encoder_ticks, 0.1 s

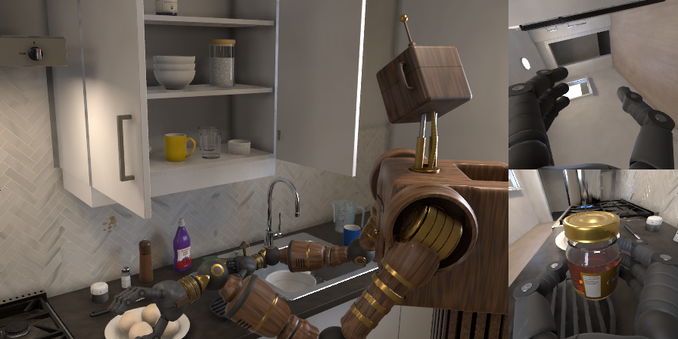R joints 12 25 70 111 -51 -4, 671 -289 113, 73 68 -11, 68 -73 1, 61, tips 0 -39 144, 23 39 146, 0 40 147, -23 39 146. L joints 29 5 95 -50 -66 29, 721 440 336, 64 74 -20, -33 3 -94, 66, tips 0 43 145, 23 -41 147, 0 -41 147, -23 -41 147. Torso joints 918. Camera 320 1378 918, 13 -96 -23, -99 -14 1
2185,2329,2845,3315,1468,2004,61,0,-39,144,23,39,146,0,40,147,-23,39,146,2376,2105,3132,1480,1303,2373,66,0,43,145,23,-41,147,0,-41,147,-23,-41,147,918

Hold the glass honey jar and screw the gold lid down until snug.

2216,2276,2855,3224,1441,2042,46,0,-4,133,23,20,143,0,19,143,-23,19,142,2407,2051,3129,1510,1205,2521,67,0,43,145,23,-42,147,0,-42,147,-23,-42,147,918
